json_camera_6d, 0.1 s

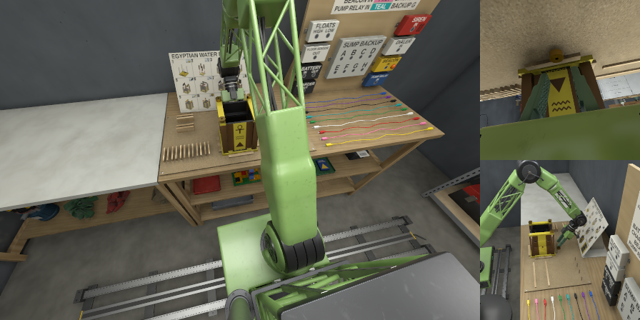R -22 -221 847, 15 94 30, 97 -20 15, 39. Camera 599, 0 -59 -81
{"arm": {"position": [-0.022, -0.221, 0.847], "rotation": [-0.200, -0.274, 0.941, 0.969, -0.198, 0.149], "gripper": 0.039}}

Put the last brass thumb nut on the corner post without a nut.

{"arm": {"position": [-0.022, -0.219, 0.849], "rotation": [-0.200, -0.274, 0.941, 0.969, -0.198, 0.149], "gripper": 0.039}}
